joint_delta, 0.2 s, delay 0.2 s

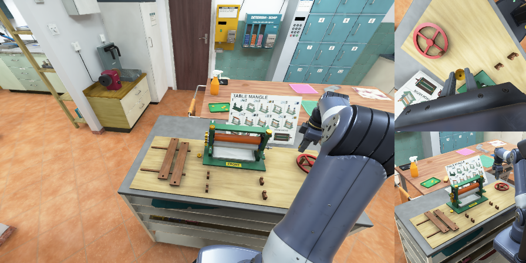R joints 26 39 61 0 80 -89, 537 -234 172, 0 0 -100, -89 46 0, 23. Torso joints 488. Base. Camera 25 164 662, 75 10 -66, 14 -99 0

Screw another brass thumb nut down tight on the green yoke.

R425494424499584160492 B500500500
